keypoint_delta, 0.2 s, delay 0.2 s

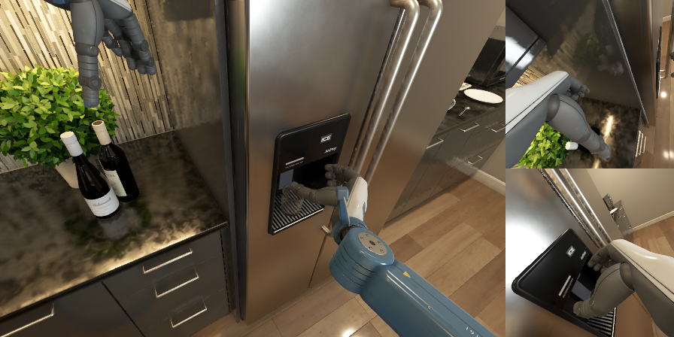R 169 452 496, -49 32 81, 86 0 52, 102, tips 21 5 177, 30 128 178, 6 128 178, -18 128 172, -39 131 154. L -247 186 481, 0 100 0, -27 0 -96, 136, tips 21 16 175, 30 -148 177, 6 -149 178, -18 -150 173, -40 -147 146. Camera 676, 1 64 76, 100 -1 0

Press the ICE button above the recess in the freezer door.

R492457495492490497498490506t500500500i500500500m500500500r500500500l500500500 L500500500499500501499500501
